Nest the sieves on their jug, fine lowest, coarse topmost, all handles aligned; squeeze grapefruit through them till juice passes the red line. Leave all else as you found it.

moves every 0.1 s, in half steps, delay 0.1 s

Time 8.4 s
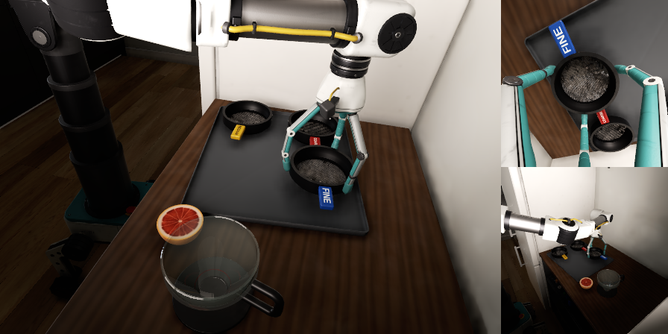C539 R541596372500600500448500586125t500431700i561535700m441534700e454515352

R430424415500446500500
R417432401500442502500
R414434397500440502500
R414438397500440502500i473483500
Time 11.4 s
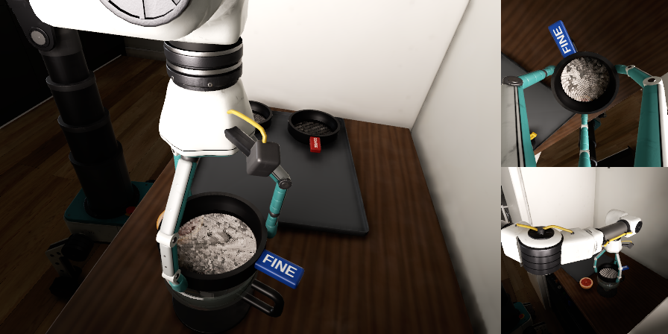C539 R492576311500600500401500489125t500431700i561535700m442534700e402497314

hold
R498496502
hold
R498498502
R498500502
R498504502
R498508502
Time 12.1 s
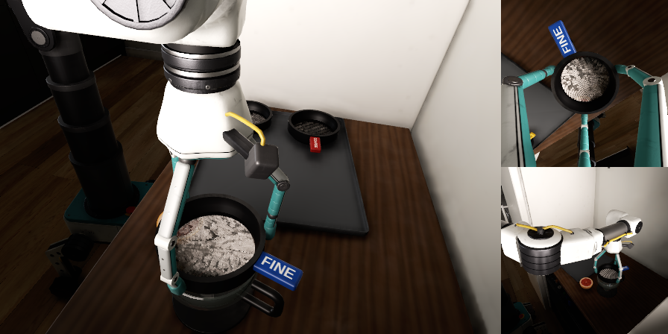C539 R492576310500600500401500489125t500431700i561535700m442534700e402497314

R498510502
R498510502
R498510502
R498510504
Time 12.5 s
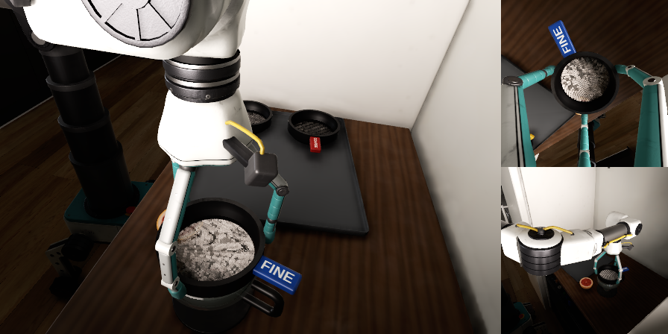C539 R492578310500600500401500489125t500431700i561535700m442534700e402498314

R498512504
R498494502
hold
hold
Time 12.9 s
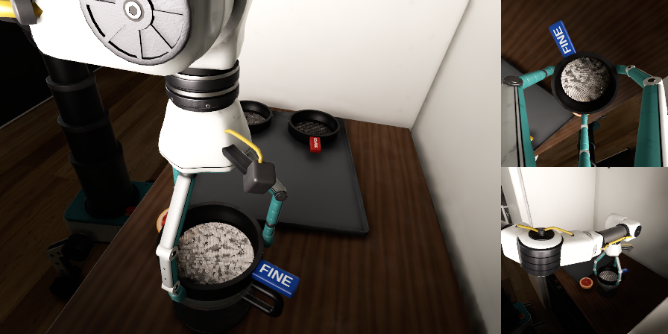C539 R492580310500600500401500489125t500431700i561535700m441534700e402498314

hold
hold
hold
R498492504
R498490504
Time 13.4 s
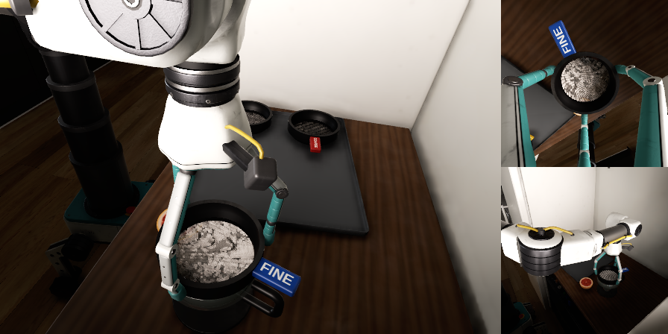C539 R492579310500600500401500489125t500431700i561535700m442534700e402498314

R498490504t499519500m527487499
R498492502
hold
hold
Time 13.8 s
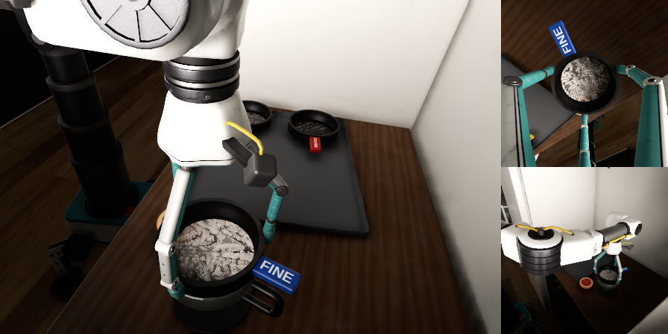C539 R492578310500600500401500489125t500431700i561535700m442534700e402498314

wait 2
R498498502498498500500
R496502502
R496504502
R496508502
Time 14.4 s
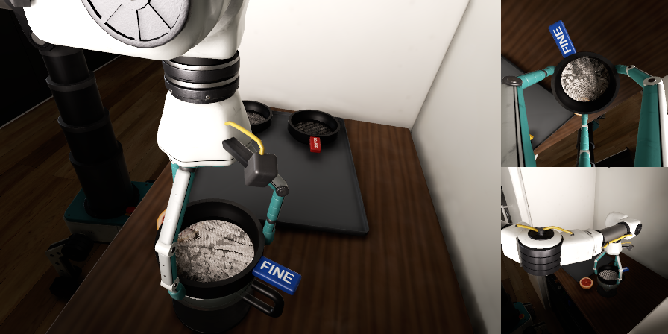C539 R492578310500600499401500488125t500431699i561535700m442534700e402498314

R498508502
R498510502
R498496502
hold
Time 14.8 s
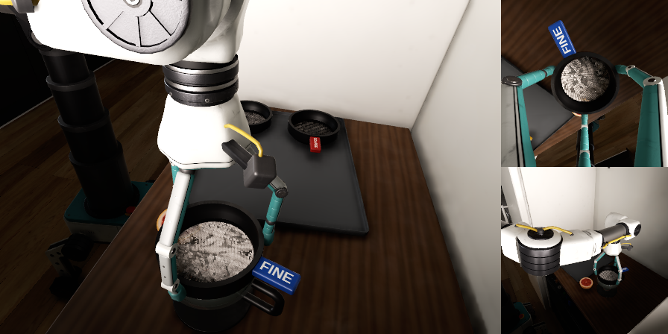C539 R492579310500600499401500488125t500431699i561535700m442534700e402498314

hold
hold
hold
hold
